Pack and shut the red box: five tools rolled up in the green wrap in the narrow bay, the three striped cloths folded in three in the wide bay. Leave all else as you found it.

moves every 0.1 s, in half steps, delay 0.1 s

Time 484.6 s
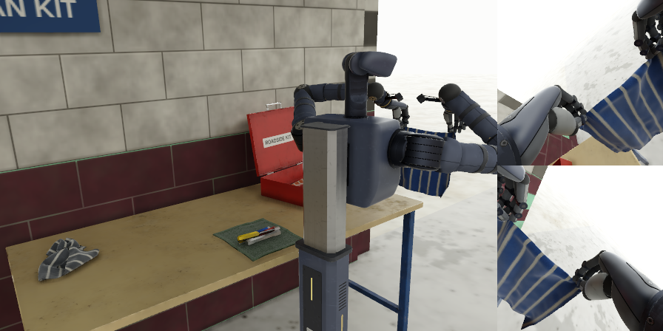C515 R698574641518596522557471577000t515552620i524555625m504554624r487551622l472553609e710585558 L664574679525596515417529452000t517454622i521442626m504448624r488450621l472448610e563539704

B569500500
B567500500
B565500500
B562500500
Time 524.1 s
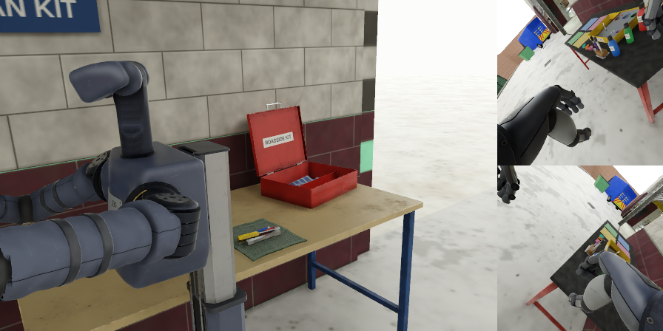C515 R293613441493600493434490425040t514519625i521574625m504575625r487575622l473577609e328601534 L331612391491599495590510543040t514480625i521425625m504426625r487425621l472424610e419553352

hold
B500500498
B500500493
B500500486
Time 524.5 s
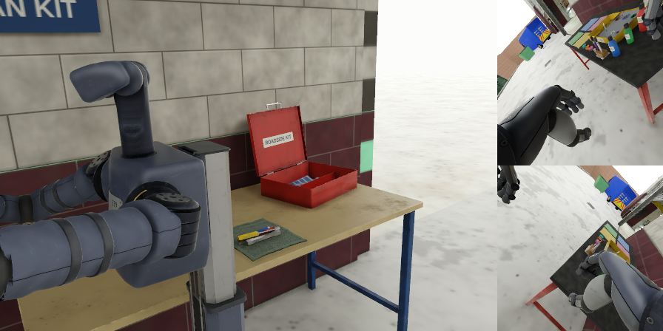C515 R293612441493600493434490425040t514519625i521574625m504575625r487575622l473577609e328601534 L331612391491599495590510543040t514480625i521426625m504426625r487425621l472424610e419553352

B500500478
B500500470
R500500504 B500500463
L498500503 B500500457
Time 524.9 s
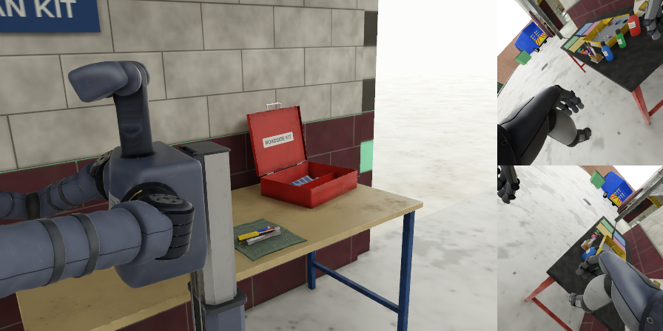C515 R291612451493600493430490430040t514519625i521574625m504575625r487575622l473577609e332601541 L326612398491599496592510537040t514480625i521425625m504426625r487425621l472424610e411553353

B500500451
B500500445
B500500440
R501498503 B500500435
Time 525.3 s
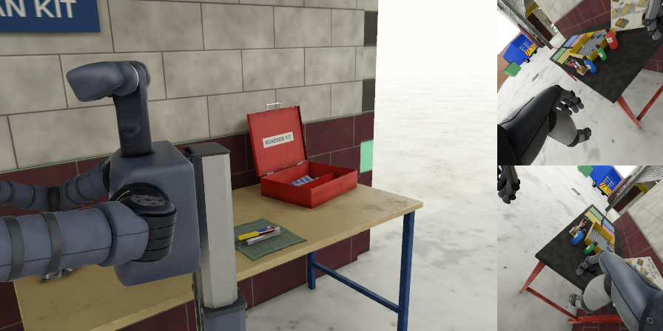C515 R289612474492600494420490441040t514519625i521574625m504575625r487575622l473577609e343601558 L315612417490599497597510523040t514480625i521425625m504426625r487425621l472424610e393553360

B500500430
L501498503 B500500426
B500500423
R502500501 B500500421
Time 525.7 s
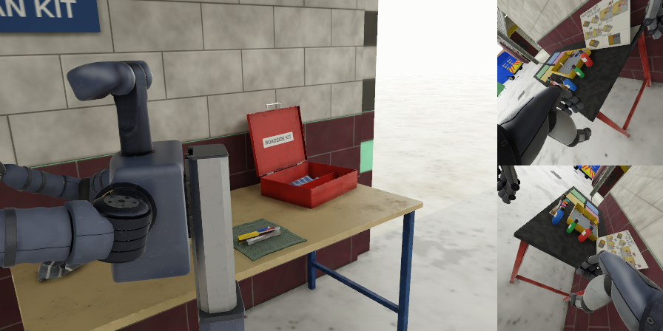C515 R292612507491600496410490458040t514519625i521574625m504575625r487575622l473577609e362601578 L306612446490599499599510503040t514480625i521425625m504426625r487425621l472424610e370553374

R502500501 B500500419
B500500417
B500500416
B500500416
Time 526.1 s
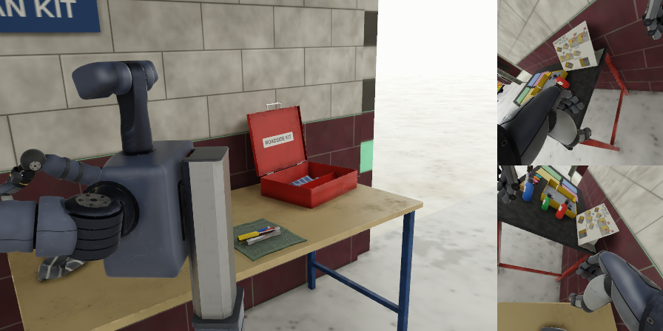C515 R304612544490600498402490482040t514519625i521574625m504575625r487575622l473577609e389601596 L302612482490599502597510478040t514480625i521425625m504426625r487425621l472424610e347553396

B500500417
B500500419
B500500421
B500500424
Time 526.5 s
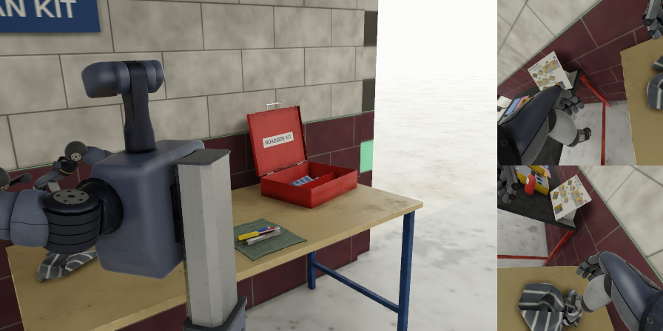C515 R325612578490600501401490507040t514519625i521574625m504575625r487575622l473577609e421601606 L308612518491599504589510455040t514480625i521425625m504426625r487425621l472424610e330553424

B500500427
B500500431
B500500435
B500500441
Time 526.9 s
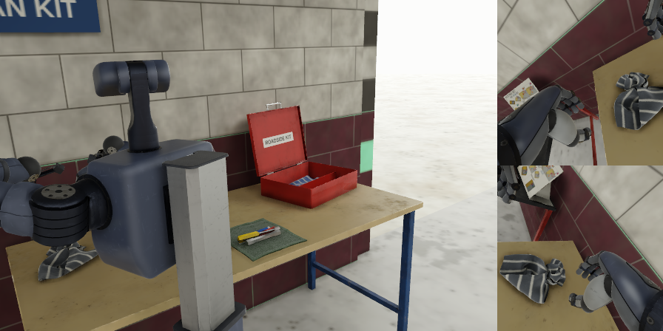C515 R351612603491600503405490529040t514519625i521574625m504575625r487575622l473577609e450601609 L321612548492599506576510436040t514480625i521425625m504426625r487425621l472424610e321553451

L499500497 B500500447
B500500453
R497500498 B500500459
B500500465
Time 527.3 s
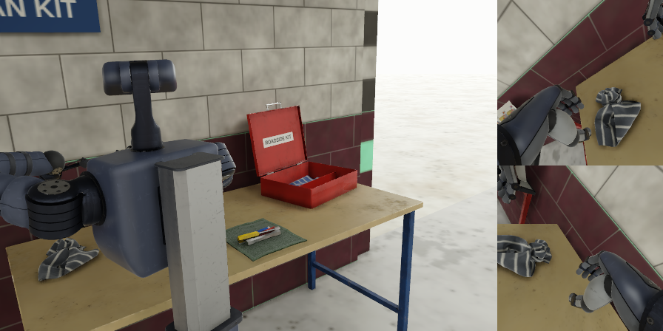C515 R373612617491600504411490544040t514519625i521574625m504575625r487575622l473577609e472601607 L334612568493599507565510424040t514480625i521425625m504426625r487425621l472424610e318553473

B500500472
L498500499 B500500480
R499498497 B500500488
R498498496 L498500496 B500500495
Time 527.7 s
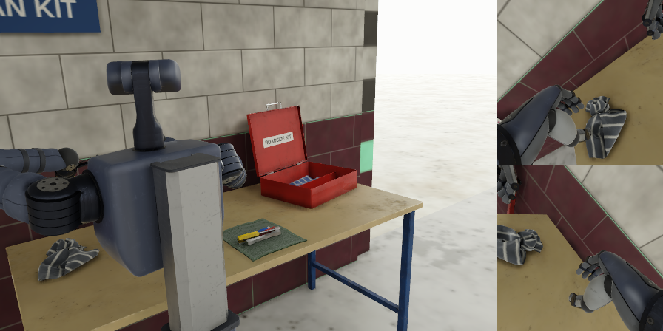C515 R386612623492600505415490552040t514519625i521574625m504575625r487575622l473577609e483601604 L342612577494599508558510419040t514480625i521425625m504426625r487425621l472424610e318553484

L498500496
R498500499
hold
hold
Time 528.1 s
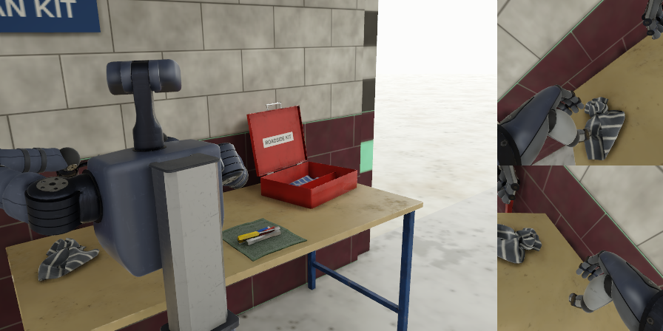C515 R386612623492600505416490553040t514519625i521574625m504575625r487575622l473577609e484601604 L343612578494599508557510418040t514480625i521425625m504426625r487425621l472424610e318553485

R478508494500502500500t501499500i500501500m500501500r500501500l500501500 L479506499500504500500t501502500i500499500m500499500r500499500l500498500
R453516489498504499500 L455512497498506499500
R429524483498504496500 L433520495497510498500
R415530479498506496500 L421524495497512498500
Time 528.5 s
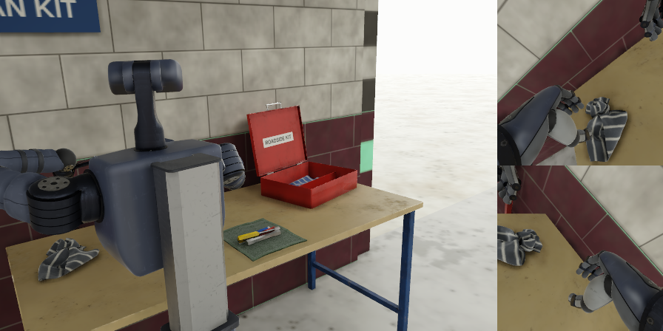C515 R382614622492600505416491554041t515519625i521575625m504575625r487575622l473577609e479602604 L339613578494600508555510417041t515481625i521425625m504425626r487425621l472422610e317555482

R413532478499506497500 L416526497497512498500
R415532479499506497500 L418524498498512499500e490514471
R415536482498506499500 L420526497498512499500e493510477
R419540484498506499500 L423526501497512498500e495516485
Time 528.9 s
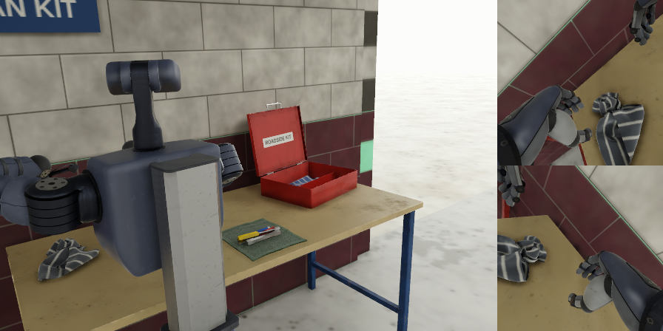C515 R363621618495600503418494557042t515519625i521575625m504575625r487576622l473577609e461604601 L321619577496600505547507412042t515482625i521425625m504425626r487424621l472422610e314559475

R423548489499506497500 L426536507497510498500e498524503
R427558494499506497500 L431542517497508498500
R432564497498504499500 L436548522
R437566500498504499500 L441550525498504499500
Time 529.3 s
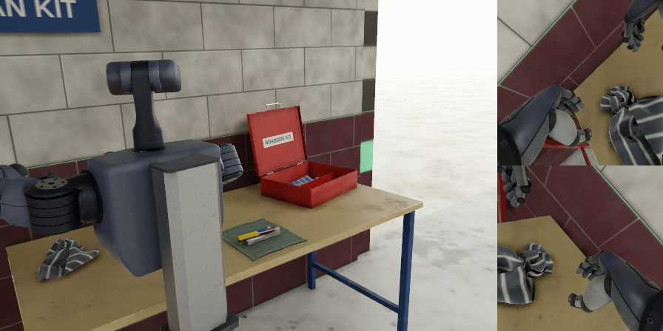C515 R346631615498600502421497561042t515519625i521575625m504575625r487576622l473577609e445605594 L305627579499600503540503409042t515482625i521425625m504425626r487424621l472422610e314563476

R443562501499504497500 L447548522496504500500
R449552500 L454540519
R462538498498502499500 L463530515498502499500
R475526499 L476520509
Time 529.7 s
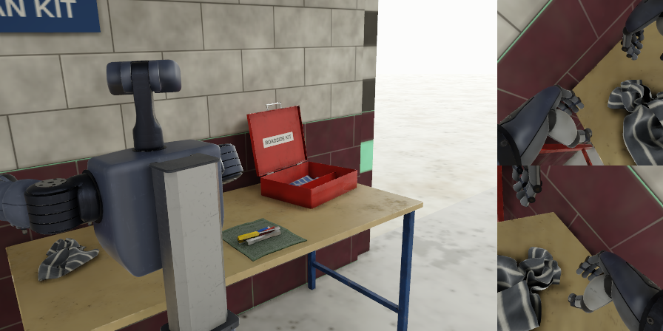C515 R333645615500600501422499563042t515519625i521575625m504575625r487576622l473577609e432605586 L293637584500600500538500408042t515482625i521425625m504425626r487424621l472422610e316571484

R488514500 L490508506
hold
hold
hold
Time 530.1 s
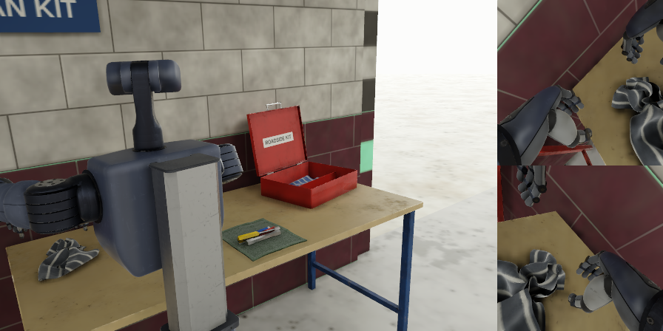C515 R330649615500600500423500563042t515519625i521575625m504575625r487576622l473577609e428604583 L290640585500600500537500407042t515482625i521425625m504425626r487424621l472422610e317574487

hold
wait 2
L502500501
hold
hold
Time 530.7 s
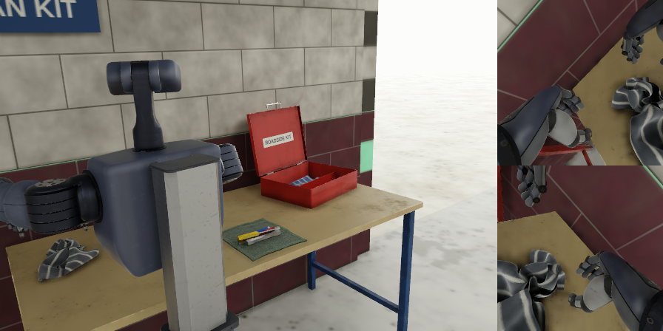C515 R330648615500600500423500563042t515519625i521575625m504575625r487576622l473577609e428604583 L290640585500600500538500407042t515482625i521425625m504425626r487424621l472422610e317574487

hold
R497508501t500493500i500507500m500507500r500507500l500506500
R496516500
R494524499l500506500
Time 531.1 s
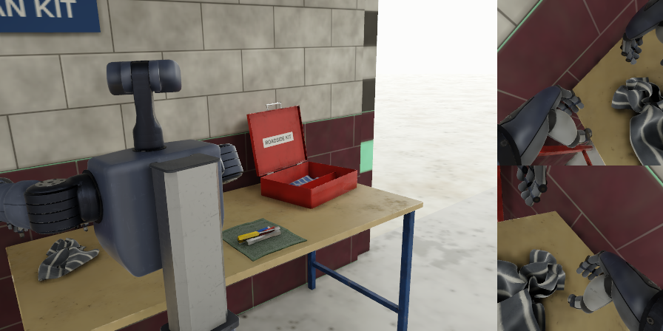C515 R329650615500600500423500563049t515515625i521579626m504579625r487580622l473581610e428604583 L290640585500600500538500407042t515482625i521425625m504425626r487424621l472422610e317574487

R494528499
R492532498502502501500
R492532498
R492532498
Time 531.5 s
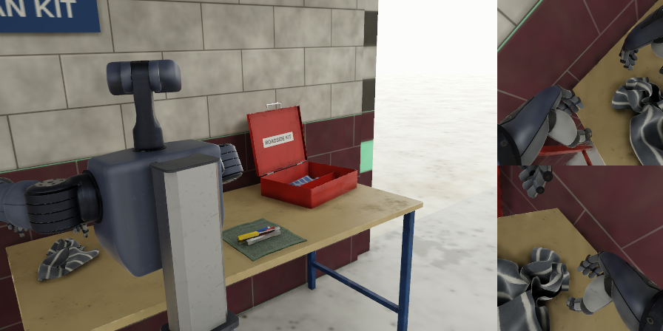C515 R328656615500600500423500564055t515512625i521582625m504582625r487582622l473585610e426605581 L290640585500600500538500407042t515482625i521425625m504425626r487424621l472422610e317574487

R496530500e492496493
R497532498e497490498
R498530499e494492499
R499528497e494498494
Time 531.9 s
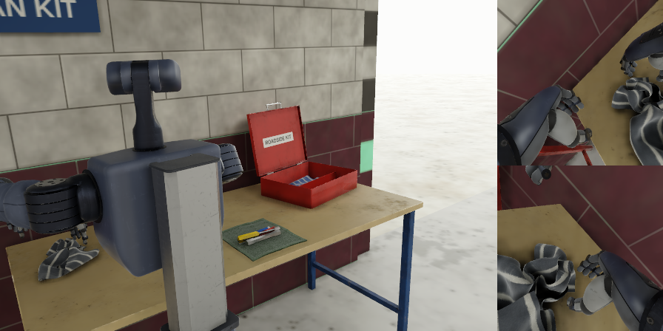C515 R327663614500600501423499564055t515512625i521582625m504582625r487582622l473585610e423605579 L290640585500600500538500407042t515482625i521425625m504425626r487424621l472422610e317574487

R498524499e495498492
R498518499e494498494
R498512499e496496495
hold
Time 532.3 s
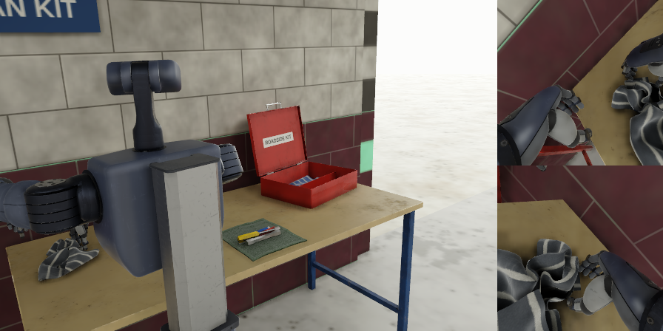C515 R326668614500600501423499564055t515512625i521582625m504582625r487582622l473585610e422604577 L290640585500600500538500407042t515482625i521425625m504425626r487424621l472422610e317574487

hold
hold
R500502500
hold
R500502500
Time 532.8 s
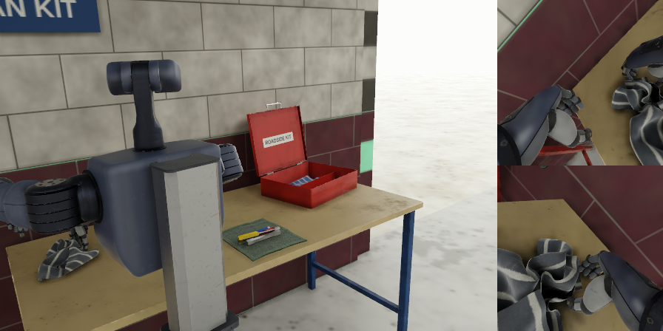C515 R326669614500600501423499564055t515512625i521582625m504582625r487582622l473585610e421604577 L290640585500600500538500407042t515482625i521425625m504425626r487424621l472422610e317574487

hold
R501502498
R501504498
R502504501
hold
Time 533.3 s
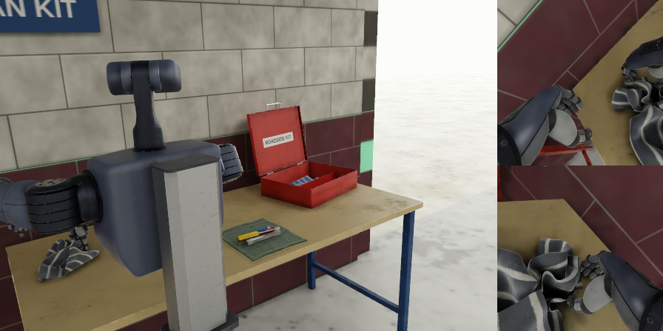C515 R326669614499600501423499564055t515512625i521582625m504582625r487582622l473585610e421604577 L290640585500600500538500407042t515482625i521425625m504425626r487424621l472422610e317574487

R502504501t500501500i500498500m500498500r500498500l500498500
hold
R502506501500500500500t500503500i500499500m501500500r500495500l500494500
Rt500510499i500496500m500499500
Rt500503500i500498500m500499500r500496500l500496500
Rt500509499i500494500m500496500r500497500l500497500
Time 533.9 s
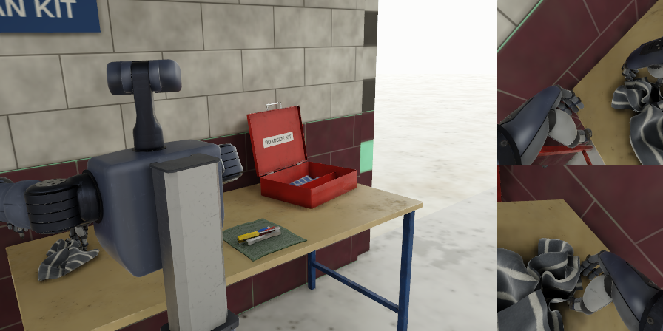C515 R326669614499600501423498564051t515515624i521581625m504581625r487578622l473579610e421604577 L290640585500600500538500407042t515482625i521425625m504425626r487424621l472422610e317574487

Rt501513498i500491499m500494499r500496500l500497500
Rt501510498i500493499l500497500
Ri500494500m500495500r500495500l500496500
Rt500500501i500497500r500495500l500495500
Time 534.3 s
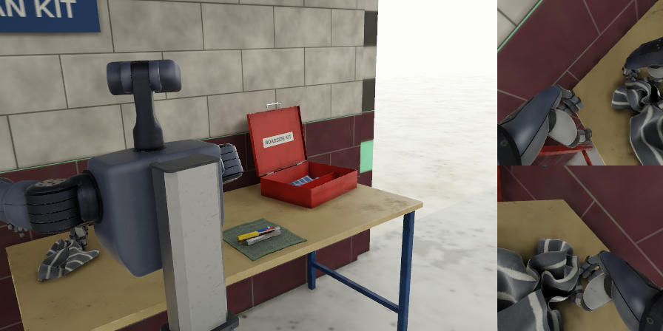C515 R326669614499600501423498564032t516528623i521573624m504575624r487574622l472576610e421604577 L290640585500600500538500407042t515482625i521425625m504425626r487424621l472422610e317574487

Rt499498501i500498500r500497500l500497500
Rt499496501i500501500m500501500r500501500l500501500
Rt499494501i500501501m500500501r500503500l500503500
R501506498t499494501i500502501
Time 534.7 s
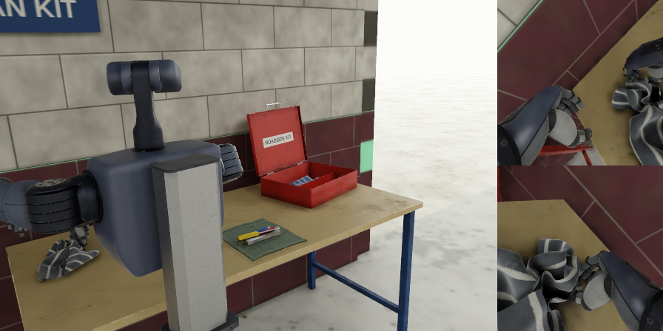C515 R326669614499600501423498564030t515526623i521571624m504573625r487570622l472572610e421604577 L290640585500600500538500407042t515482625i521425625m504425626r487424621l472422610e317574487

Rt500500501r500497500l500497500
Rt501508499i500498500m500498499
Rt501514497i500495499m500496498r500496500l500496500
R502506501i500494499
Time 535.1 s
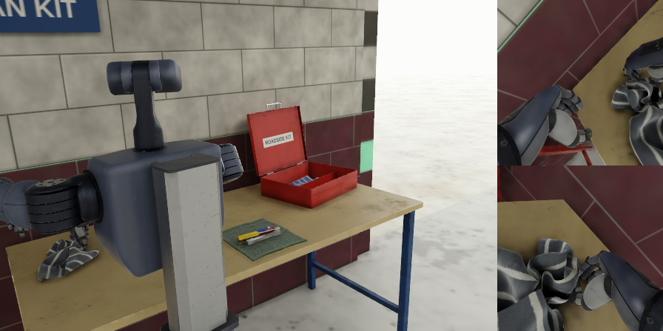C515 R326669614499600501423498564032t515525624i521571625m504572626r487569622l472571610e421604577 L290639585500600500538500407042t515482625i521425625m504425626r487424621l472422610e317574487

Rt501511497i500494499m500496499r500498500l500498500
Rt500506499r500498500l500498500
Rt501509498i500494499m500496500r500498500l500498499
Rr500497500l500497499
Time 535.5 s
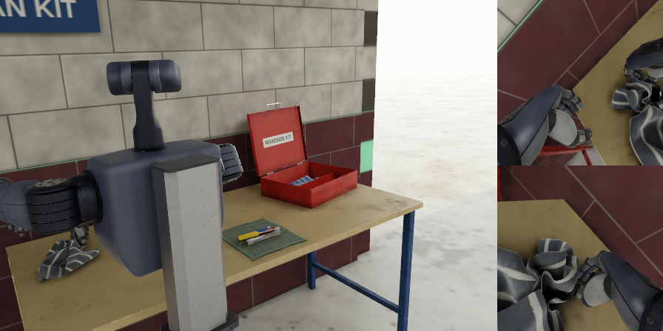C515 R326669614499600501423498564011t516539621i521564624m504567624r487566622l472569610e421604577 L290640585500600500538500407042t515482625i521425625m504425626r487424621l472422610e317574487

R500506500t501509497i500493499m500495500r500497500l500497500
Rt500505499r500497500l500497500
Rt500501500i500498500r500497500l500497500
Rt499498501i500499500r500497500l500497500
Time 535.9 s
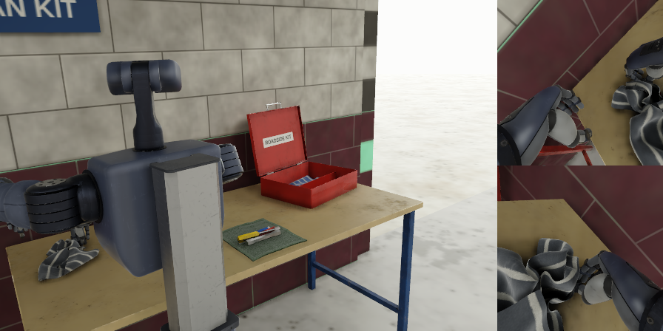C515 R326669614499600501423498564001t517545620i521560623m504562624r487563622l472565609e421604576 L290640585500600500538500407042t515482625i521425625m504425626r487424621l472422610e317574487

Rt499497501r500497500l500497500
Rt499497502i500500501
Rt500503499i500498500m500498500
Rt501508497i500496499m500497499
Rt502515493i500492497m500495498r500499500l500499500
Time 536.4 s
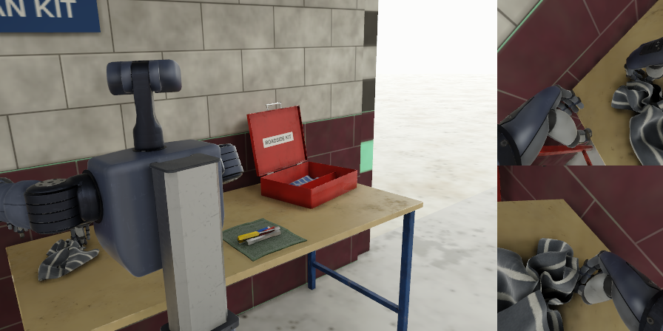C515 R326669614499600501423498564001t516544621i521558623m504561624r487559622l472561609e421604576 L290640585500600500538500407042t515482625i521425625m504425626r487424621l472422610e317574487

Rm500496499
R501504498t502516492i499490496m500496499
Rt502514494i499490497r500499500l501499500
Ri499490497m500497500r500498500
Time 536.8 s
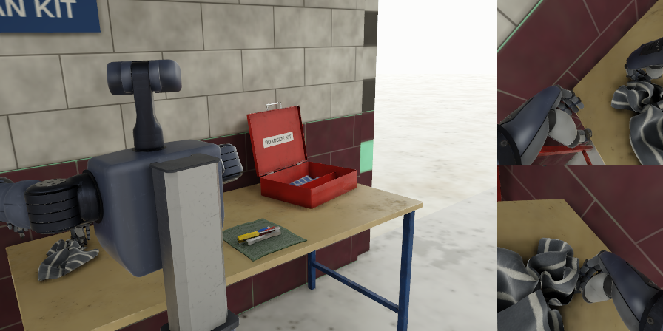C515 R326670614499600501423499564000t515551618i521557623m504556623r487558622l472560609e421604576 L290640585500600500538500407042t515482625i521425625m504425626r487424621l472422610e317574487

R502506501i500489496m500497499l500498500
R502506501t504512494i500487496m501496499r500497500l500497500
Rt504513494
Rm501496499
Rt503514493i498487495m500495498r500499500l500499500
Rr500498500l500498500
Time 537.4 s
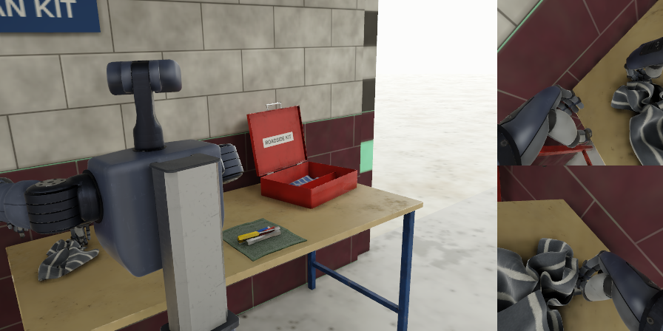C515 R326669614499600501423498564000t515552619i522556624m504555623r487554622l472556609e421604576 L290640585500600500538500407042t515482625i521425625m504425626r487424621l472422610e317574487

hold
Rt504515492
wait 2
R503500502i499486494
R505492503
R505482503m500495498e510488518
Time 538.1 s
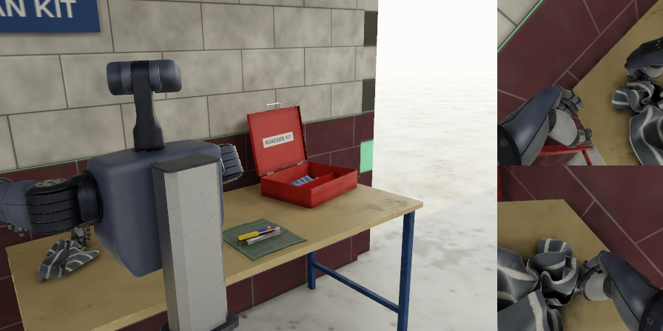C515 R326669614499600501423499564000t515553619i522556624m504555623r487553622l472555609e421604577 L290640585500600500538500407042t515482625i521425625m504425626r487424621l472422610e317574487

R506472501e512482526
R507470504t500489506i499499501m500500502r500496500l500497500e510488522
R504482500t500491506i499498501m500498502r500494500l500495500
Rt500493504i499496500m500497501l500495500
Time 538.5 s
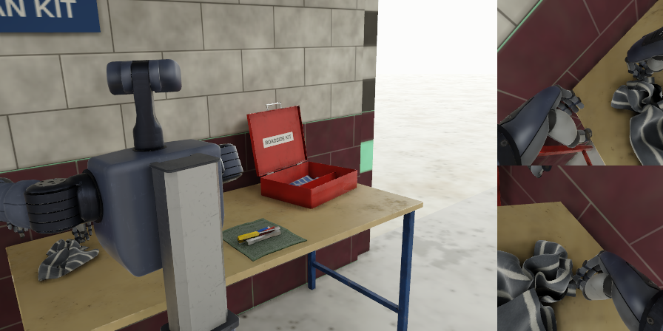C515 R328664615499600501423499564000t514549622i522557626m504555625r487551622l472553609e424602581 L290640585500600500538500407042t515482625i521425625m504425626r487424621l472422610e317574487

R500500500t501499502i499493500m500496500r500502499l500499500
R500500500t502508497i499494498m501497499l500503500 Lt500501500i500499500m500498500r500498500l500499500
R503496502t501504498i500499499m500502499r500507500l499506501 L507504504t500507500i500493500m500493500r500493500l500494500
R509494505t501490500i500513501m500512500r500513501l498512501 L514510511500502500500
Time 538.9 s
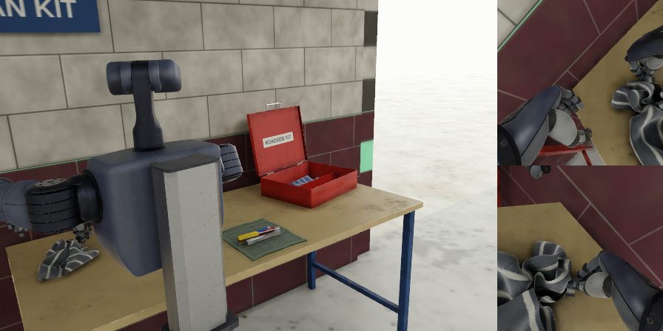C515 R328664615499600501423499564000t514545625i521554626m504552626r487551621l472552609e425602582 L290640585500600500538500407044t515483625i521424625m504424626r487423621l472421610e317574487

R515492509t501477501i500518500m500524502r500522501l499520501 L522516518l500496499
R521490512t500473501i500521500m500517500r500516500l501520500 L526520523500502500500
R521488512i500512499m500512499 L529522526500502500500
R521488512t500491499r500507499l502508499 L529522526500504500500
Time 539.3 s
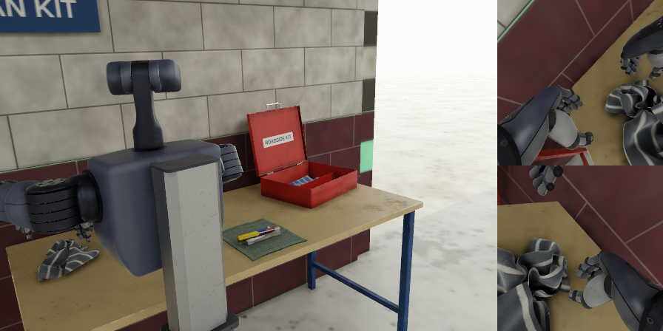C515 R331661617499600501423499564037t515522625i521575626m504573626r487571622l471574610e428602585 L295644589500600500536500407056t515489625i521418625m504418626r487418621l472416609e319576490

R520488514l501504499 L530520525
R520488514 L530522525500502500500
R521488512498500499500 L528524524
R521488512 L524524522500504500500
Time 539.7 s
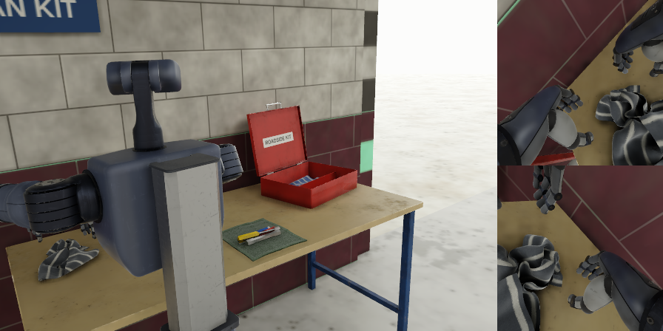C515 R335659620499600501423499564045t515517624i521577626m504577625r487577621l473579609e433602589 L301648595501600500534500406056t515489625i521418625m504418626r487418621l472416609e322579495

R521488515 L520530517
R521488512 L514536511
R521488512 L508540507e513516513
R519488511 L505542503
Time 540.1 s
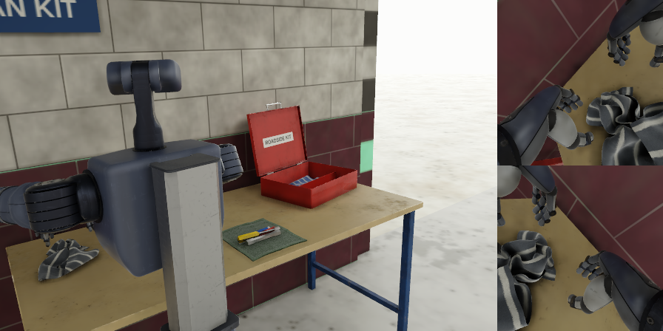C515 R340656623499600500423499564045t515517624i521577626m504577625r487577621l473579609e438602592 L305655598501600500533499405056t515489625i521418625m504418626r487418621l472416609e325583499

R519488511 L503540502
R517490510 L503536502
R512492507 L503528502
R510494503 L502520501
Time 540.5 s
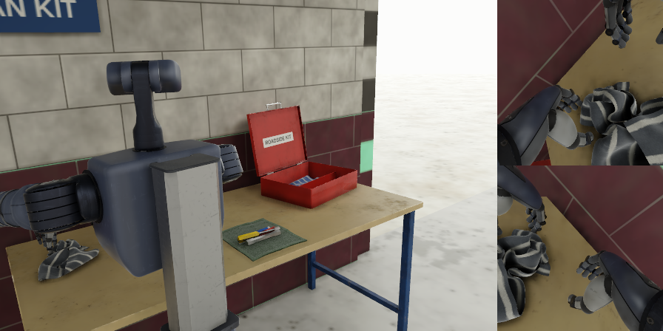C515 R344654625499600500423499564045t515517624i521577626m504577625r487577621l473579609e442602595 L306664599501600500533499405056t515489625i521418625m504418626r487418621l472416609e328588502

R506496501 L500512500
hold
hold
Lt500497500i500502500m500502500r500502500l500504500
Lt500494500i500505500m500505500r500505500l500507500
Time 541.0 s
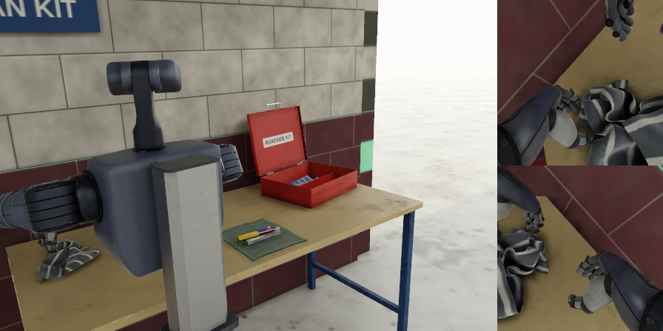C515 R345654625500600500423500564045t515517624i521577626m504577625r487577621l473579609e443602596 L306666599501600500533500405056t515489625i521418625m504418626r487418621l472416609e329590503

Li500505500m500505500l500507500
Lt500495500i500505500m500505500r500505500l501507500
Lt500496500i500505500m500506500r500505500l501507500
Lt500496500i500505500m500506500r500505500l500506500
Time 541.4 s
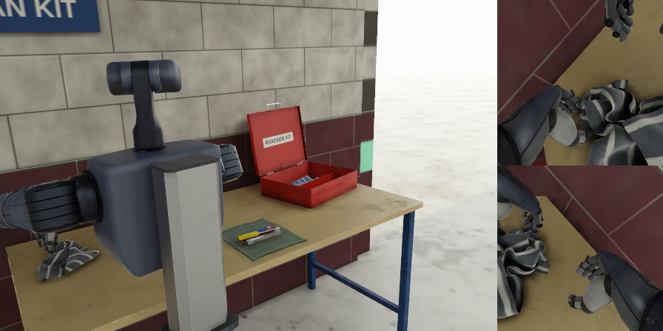C515 R345654625500600500423500564045t515517624i521577626m504577625r487577621l473579609e443602596 L306666599501600500533500405043t515482625i521424625m504424626r487424621l473425609e329590503

Lt500496500i500505500m500506500r500505500l500505500
Lt500496500i500504500m500506500r500505500l500505500
Lt500495500i500505500m500506500r500504500l500505500
Lt500495500i500505500m500506500r500505500l500504500
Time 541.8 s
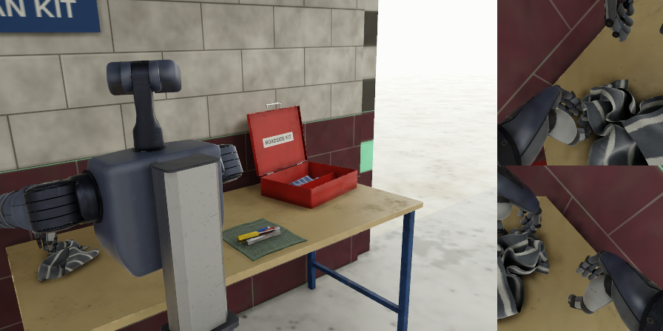C515 R345654625500600500423500564045t515517624i521577626m504577625r487577621l473579609e443602595 L306666599501600500533500405031t515477625i521430625m504432626r487430621l472433609e329590503

Lt500495500i500505500m500506500r500504500l500504500
Lt500494500i500505500m500506500r500504500l500504500
Lt499494500i500505500m500506500r500504500l500504500
Lt499495500i500505500m500506500r500504500l500504500
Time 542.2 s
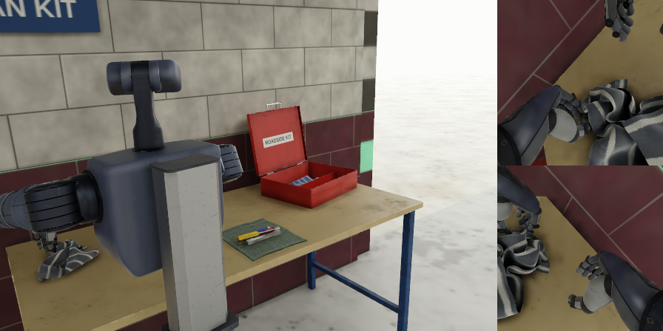C515 R345654625500600500423500564045t515517624i521577626m504577625r487577621l473579609e443602595 L306666599501600500533500405017t516471625i521436625m504440626r487435621l472438609e329590503

Lt500494500i500505500m500506500r500505500l500504500
Lt500494500i500505500m500506500r500505500l500504500
Lt500494500i500505500m500506500r500505500l500504500
Lt500494500i500505500m500506500r500505500l500504500
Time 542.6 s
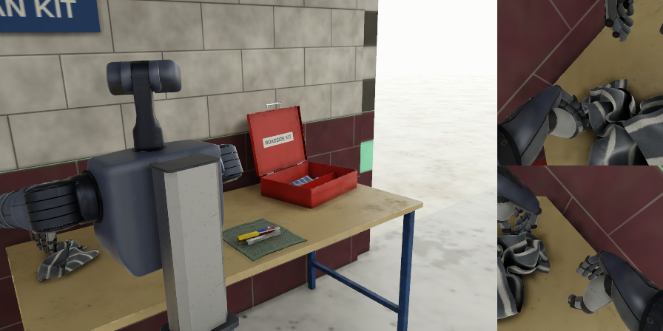C515 R345654625500600500423500564045t515517624i521577626m504577625r487577621l473579609e443602595 L306666599501600500533500405004t515464625i521443626m504448626r487442621l472443609e329590503

Lt500494500i500506500r500505500l500505500
Lt500493499i500506499m500503499r500505500l500505500
Lt500493499i500508498r500505500l501505500
Lt500494498i500505499m500502499r500506500
